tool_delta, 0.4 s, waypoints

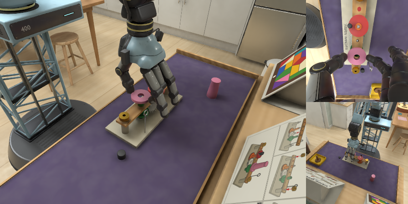R -20 354 450, 1 100 0, 83 -1 -56, 53, tips 0 -40 176, 30 95 176, 0 37 178, -30 98 175. Camera 1277, 3 65 76, 100 -4 0

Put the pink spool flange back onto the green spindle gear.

R500501508501500500485t500506499i500500500m500492498r500500500
